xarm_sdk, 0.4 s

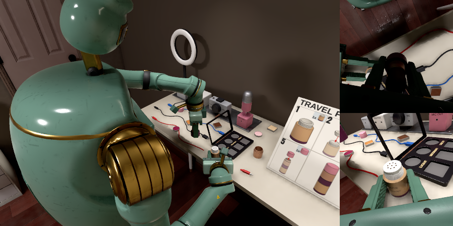R 446 15 27, 52 81 -27, 84 -54 0, 37. L 403 98 114, -1 0 -100, 48 88 0, 37. Base. Camera 7 -514 704, 35 75 -56, 87 -48 -9
right.set_servo_cartesian([445.9, 15.4, 26.7, -179.2, -74.1, 56.7])
right.set_gripper_position(282)
left.set_servo_cartesian([403.0, 97.5, 113.8, -179.8, -0.4, 151.6])
left.set_gripper_position(285)
base.move(0.0, 0.0, 0.0)

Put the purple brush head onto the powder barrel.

right.set_servo_cartesian([446.2, 15.0, 25.8, -179.1, -74.1, 56.6])
right.set_gripper_position(0)
left.set_servo_cartesian([445.9, 20.8, 103.2, -179.8, -0.4, 159.7])
left.set_gripper_position(206)
base.move(0.2, -0.1, 0.0)
